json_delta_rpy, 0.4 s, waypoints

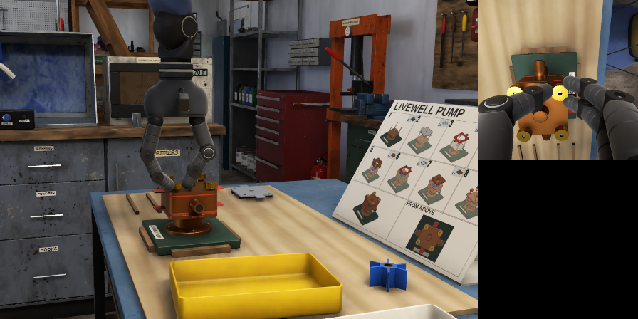R 519 -14 136, 0 0 -100, -96 28 0, 13, tips 0 -19 176, 15 16 177, -15 18 178. Base. Camera 152 -927 331, 47 87 -16, 88 -47 1

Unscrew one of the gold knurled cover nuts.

{"arm": {"position": {"x": -0.4, "y": 2.5, "z": 0.8}, "rotation": {"roll": -0.2, "pitch": -0.3, "yaw": 45.0}, "grip": 0.00, "thumb": {"thumb_x": 0.0, "thumb_y": 7.3, "thumb_z": -2.5}, "index": {"index_x": 0.0, "index_y": -1.8, "index_z": -0.7}, "middle": {"middle_x": 0.0, "middle_y": -5.2, "middle_z": -1.8}}, "base": {"forward": -0.1, "left": 0.0, "turn_left": 0.0}}
